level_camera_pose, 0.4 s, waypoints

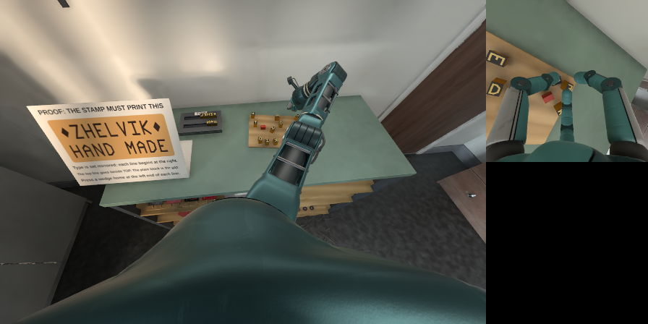R 269 526 598, 23 87 43, 97 -25 -3, 28, tips 0 -23 153, 19 11 152, -19 11 153. Base. Camera 599, 0 86 51, 100 0 0
R567632399523587543597475497028t500500500i500500500m500500500 B500500500

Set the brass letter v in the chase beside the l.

R567634399524587543597475497028i500500501
